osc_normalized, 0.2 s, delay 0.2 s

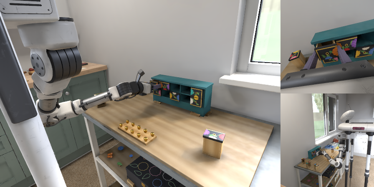R 746 90 135, 98 0 -17, 0 -100 0, 59. Base. Camera 99 -490 427, 63 69 -36, 71 -70 -8

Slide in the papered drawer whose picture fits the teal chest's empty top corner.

[-0.004, 0.001, -0.002, 0.000, 0.000, 0.000, -0.34, 0.000, 0.000, 0.000]
